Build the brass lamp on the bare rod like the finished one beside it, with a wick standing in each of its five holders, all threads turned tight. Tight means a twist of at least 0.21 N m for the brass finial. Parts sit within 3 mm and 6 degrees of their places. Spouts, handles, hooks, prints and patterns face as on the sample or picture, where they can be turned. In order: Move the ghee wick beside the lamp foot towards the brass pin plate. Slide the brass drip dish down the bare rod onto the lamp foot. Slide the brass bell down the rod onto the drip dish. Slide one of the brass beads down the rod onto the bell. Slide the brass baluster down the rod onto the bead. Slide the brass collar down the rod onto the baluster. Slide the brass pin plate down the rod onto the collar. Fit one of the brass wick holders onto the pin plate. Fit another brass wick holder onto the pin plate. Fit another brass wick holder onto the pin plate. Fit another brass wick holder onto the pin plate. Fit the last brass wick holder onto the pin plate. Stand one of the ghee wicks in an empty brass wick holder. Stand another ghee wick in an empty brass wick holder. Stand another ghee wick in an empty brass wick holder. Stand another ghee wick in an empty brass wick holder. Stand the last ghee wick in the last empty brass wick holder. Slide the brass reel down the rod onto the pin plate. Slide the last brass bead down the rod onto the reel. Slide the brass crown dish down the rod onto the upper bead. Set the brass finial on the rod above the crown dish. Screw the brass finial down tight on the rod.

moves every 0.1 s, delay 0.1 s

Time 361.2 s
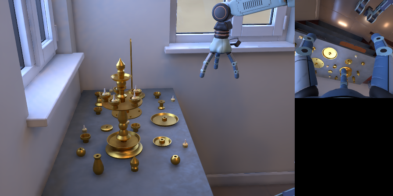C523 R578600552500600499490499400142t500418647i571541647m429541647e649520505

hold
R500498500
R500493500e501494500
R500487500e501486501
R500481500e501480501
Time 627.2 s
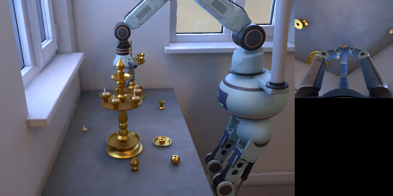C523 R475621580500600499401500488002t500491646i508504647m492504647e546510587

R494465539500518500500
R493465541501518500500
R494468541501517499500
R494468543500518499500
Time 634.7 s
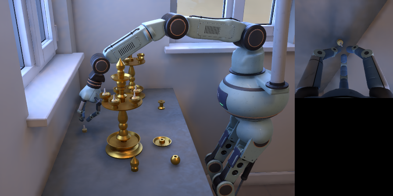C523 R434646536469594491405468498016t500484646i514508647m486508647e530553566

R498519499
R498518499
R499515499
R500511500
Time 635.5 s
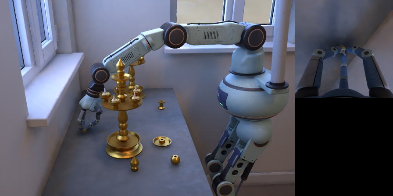C523 R433656536469594491405468498016t500484646i514508647m486508647e529563566

hold
Rt500505500i495497500m505497500
Rt500505500i495497499m506497499
Rt500505500i495497499m506497499
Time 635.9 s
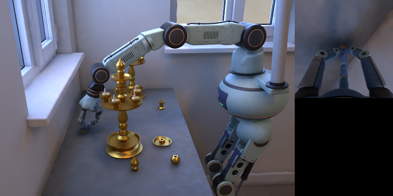C523 R433656536469594491405468498006t500489647i509505647m490505647e529563566

Rt500501499i497499498m503498498
Rt500503498i493496496m507496496
Rt500503498
Ri494497497
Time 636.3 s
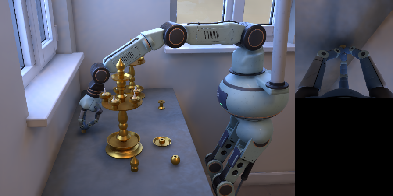C523 R433656536469594491405468498002t500491646i508504647m492504647e529563566

Ri494498497
hold
hold
R502492504
R504482508500502499500
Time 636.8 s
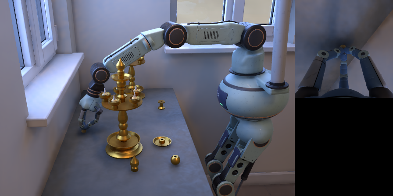C523 R433656536469595491405468498002t500492646i508504647m492504647e529563566

R509470516500504499500
R514465524500505500500
R518463530500505500500
R521464533500506499500
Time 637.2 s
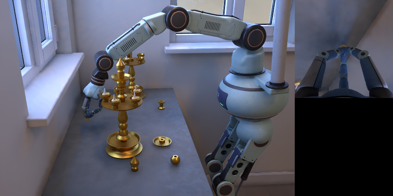C523 R438643544468594492405468504002t500492646i508504647m492504647e531546569

R522465534500507498500
R522467534500508498500
R523468535500508499500
R523469534500508499500
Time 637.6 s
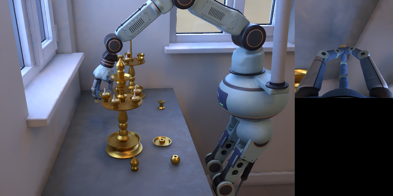C523 R448628559469595495406470514002t500492646i508504647m492504647e538524577

R523468536501509499500
R523470535501508499500
R523470536500508499500
R523470536500509499500
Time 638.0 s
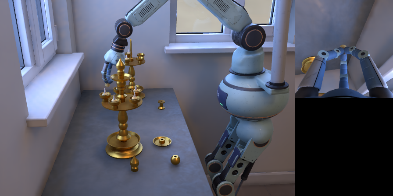C523 R459613577469595500409470527002t500492646i508504647m492504647e551505585

R523470537501509499500
R524470537501509499500
R523472536500509500500
R523473537500508500500
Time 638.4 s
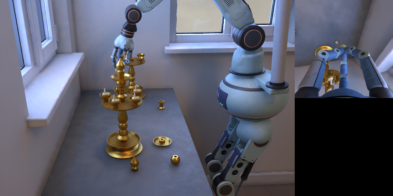C523 R470600593469595504413470539002t500492646i508504647m492504647e563494592

R524475538501508500500
R525476539501508500500
R526480540501507500500
R527485541500507500500
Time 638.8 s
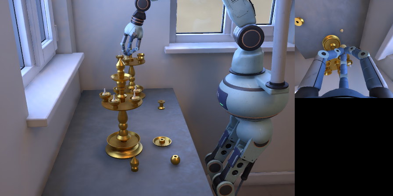C523 R481590610469595508418469549002t500492646i508504647m492504647e575487596

R527496541500507500500
R525508539501506500500
R518517529501504499500
R510519516500503499500t500502499i494499497m507498496
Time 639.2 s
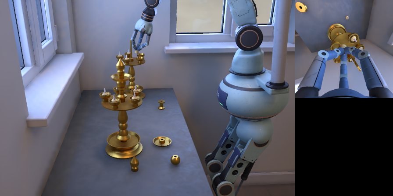C523 R492592626469595511423469555001t500492646i508504646m492504647e580484600

R505514508
R502506502m506498497
hold
Ri494498497
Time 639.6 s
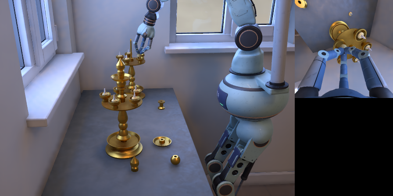C523 R493596628470595511424469557001t500492646i508504646m492504647e579485601

hold
Rm506498497
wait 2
R500501500500500499500
R500502500500500498500
R500502500500500497500
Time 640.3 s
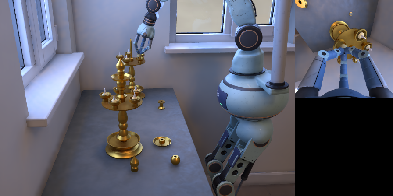C523 R493596628471595511423470557001t500492646i508504646m492504647e578485601

R501502500500500496500
R501502500500500496500
R500501500500500496500
R500501500500500496500
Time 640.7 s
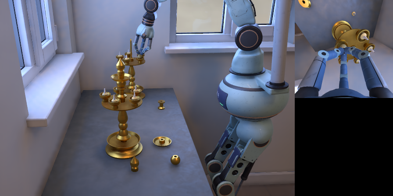C523 R493597628476596511422474557001t500492646i508504646m492504647e577486601

R500502500500500497500
R500505500501500498500m506499497
R501507500
R500508500500500499500
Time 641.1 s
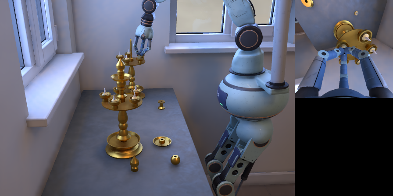C523 R494599628480597512421477556001t500492646i508504646m492504647e574488602

R500507500m506498497
R500504500
R501502500
hold
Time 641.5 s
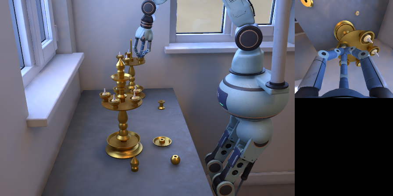C523 R494600628481597512421477556001t500492646i508504646m492504647e573488602

hold
hold
Rt500501499i496498498m504499498
Rt500501500i499500500m501500500
Rt500498500i501501500m499501500
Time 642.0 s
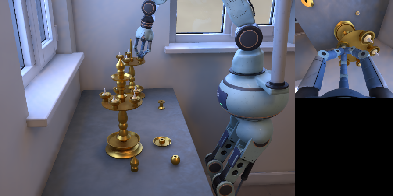C523 R494600628481597512421478556002t500492645i508504646m492505647e573488602

Rt500496500i503502500m497502500
Rt500495500i504502500m496502500
hold
Rt500497501m497502500
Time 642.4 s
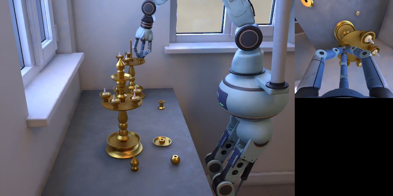C523 R494601628481597512421478556010t500487646i512506647m488507647e573488602

Ri501501500m498501500
R500499500i501501500
R500498500t500499500
R500498500
Rt500499500
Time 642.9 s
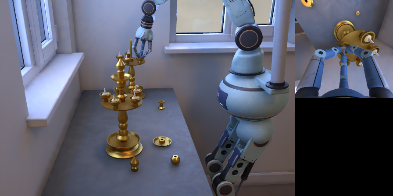C523 R494600628481597512421478556014t500486646i513507647m487508647e573488602

hold
hold
R498491498
R494483495
R484480487499500499500
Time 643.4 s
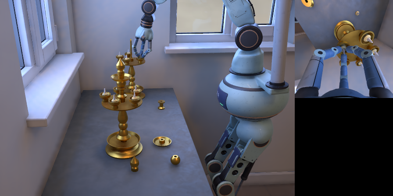C523 R493599628481597512421478556015t500485646i513508647m486508647e574488602

R474483480499501498500t500499500i501501500
R465491473499501497500m499501500
R460501470499501496500
R460514473498501496500
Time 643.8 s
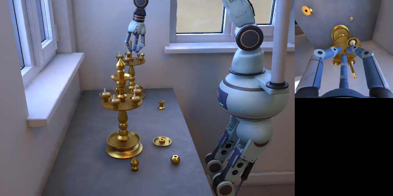C523 R481592618484598510420481558016t500484646i514508647m486508647e565493599

R462525477498501496500
R465533484498500496500
R468540490498500495500
R475545497498501496500
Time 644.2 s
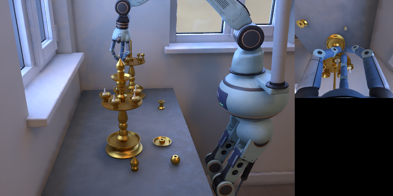C523 R467601610491599508420488559017t500484646i514508647m486509647e552504598

R481547500498501497500
R489549503498500497500
R495551504499500498500
R500551505
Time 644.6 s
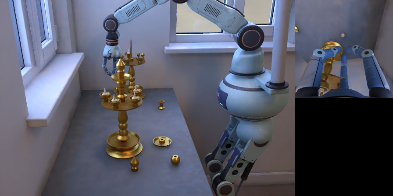C523 R458621609498600505420495560017t500484646i514508647m486509647e538522599

R503548505500500500500
R503539505
R503527503
R502514502
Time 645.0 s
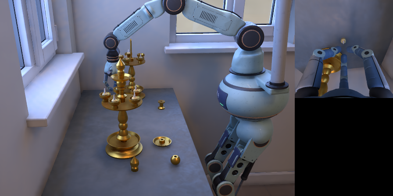C523 R459642611499600505420497560017t500484646i514508647m486509647e532534601

R501506501
hold
hold
R500500499
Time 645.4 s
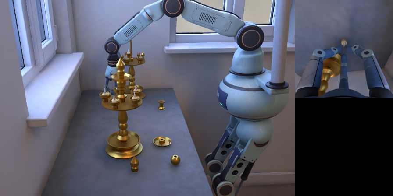C523 R459646612499600505420496560017t500484646i514508647m486509647e532535601

hold
hold
hold
R500507500
R500514500
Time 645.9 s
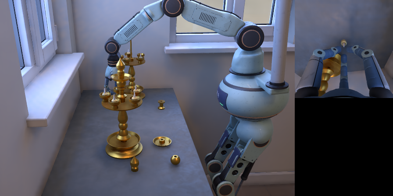C523 R459646611499600505420496560017t500484646i514508647m486509647e532535601

R500518500
R500518500
R500515500
R500511500
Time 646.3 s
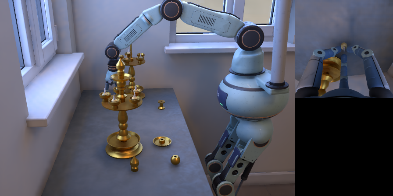C523 R459653612499600505420496560017t500484646i514508647m486509647e530540601

R500506500
hold
hold
Rt500504500i495497500m505497500
hold
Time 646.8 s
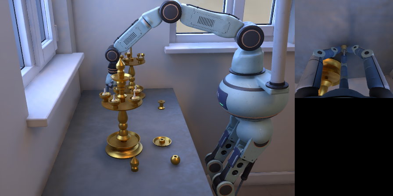C523 R459656612499600505420496560017t500484646i514508647m486509647e529542601

Rt500504500m505497499
Rt500504500i495497499m505497499
Rt500504501i495497500m505497500
Rt500504500
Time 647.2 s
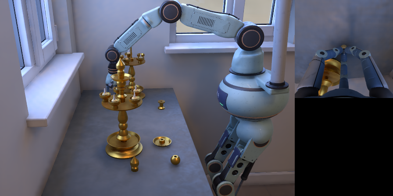C523 R459656612499600505420496560005t500489646i509505647m491505647e529542601

Rt500501499i498499498m502499498
Rt500504497i494497495m506496495
hold
Ri495497497m505497497
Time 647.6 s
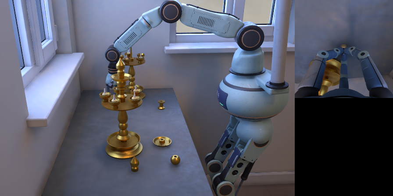C523 R459656611499600505420496560002t500490647i508504646m492504646e529542601

hold
hold
R498491499
R497480497
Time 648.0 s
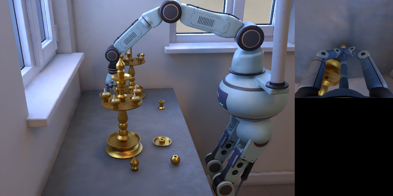C523 R459656611499600505420496560002t500490646i508504646m493504646e530541601

R497467496
R497458496
R498452496
R500450496
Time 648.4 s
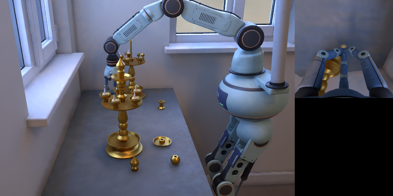C523 R458643610499600505420496560002t500490646i508504646m493504646e532534600

R502450497500502499500
R505450498500504499500
R510452499500505500500
R514452501500506500500
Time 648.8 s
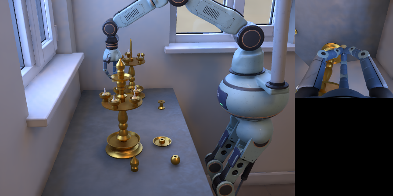C523 R459621609499600505422496562002t500490646i508504646m493504646e538522599

R519453504500507499500
R523456508499508499500
R528461513499508500500
R532465517500509500500
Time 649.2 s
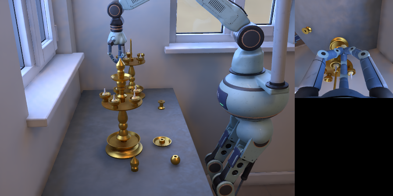C523 R467600610499600505428496570002t500490646i508504646m493504646e548508599

R533469522500509499500
R533473526500509499500
R532479532500509499500
R531485536500509499500
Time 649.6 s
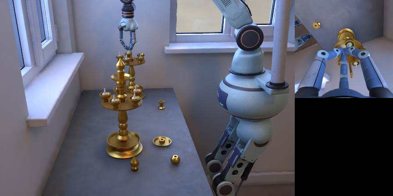C523 R481587619500600504438496579002t500490646i508504646m493504646e562496601

R526493539500508499500
R521502541501507499500
R511515538501506499500
R503524533500506500500
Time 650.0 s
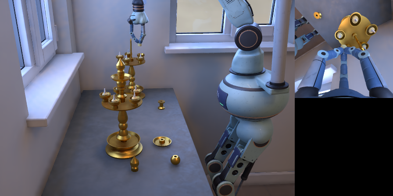C523 R494584638501600504449497586002t500490646i508504646m493504646e568492608

R498527522500505500500
R497524512501503500500
R498516505
R500506501
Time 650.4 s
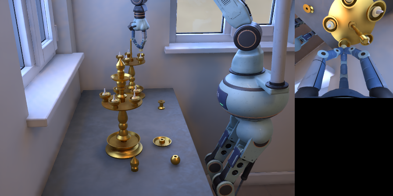C523 R493595647501600504455497589002t500490646i508504646m493504646e564496612

hold
R500500500
hold
hold
R500503500499500501500
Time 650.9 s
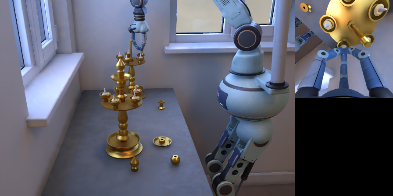C523 R493596647501600505455496589002t500490646i508504646m493504646e564496612

R500506500499500502500
R500507500
R499507500
R499508499
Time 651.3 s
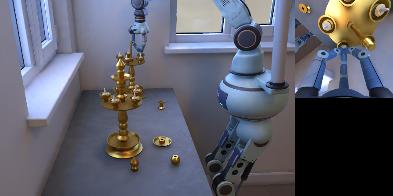C523 R493598647499600504455496589002t500490646i508504646m493504646e564496613

R500507499
R501504500
hold
hold
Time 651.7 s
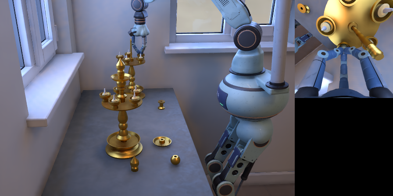C523 R493600647500600504455496589002t500491646i508504646m493504646e563497613

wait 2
Ri497498498m504499498
Rt500501499i499499499m501500499
Rt500499500i501500500m499500500
Rt500496500i503501500m497501500
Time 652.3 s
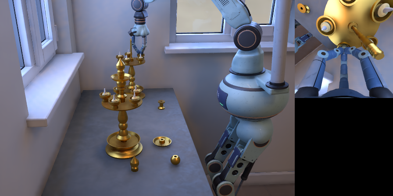C523 R493600647500600504455496589002t500491646i508505646m492505646e563497613

Rt500495500i504502500m496502500
hold
Ri503502500m497502500
hold
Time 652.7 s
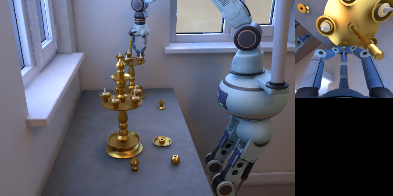C523 R493600647500600504455496589011t500485646i512506646m489507646e563497613

R500499500
R500498500
R500498500
hold
